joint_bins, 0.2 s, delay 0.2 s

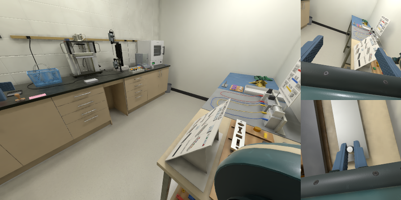R joints -43 5 91 111 -133 73 -2, -43 -671 61, 20 -57 -80, -94 -34 1, 14. L joints 46 30 5 122 -83 79 -1, 412 141 459, 34 -94 -7, -93 -35 13, 110. Torso joints 436. Base. Camera 110 -40 540, 78 -41 -48, -46 -89 0

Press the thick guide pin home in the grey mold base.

126 128 130 132 130 131 130 16 127 128 130 127 130 129 127 255 128 128 128 128
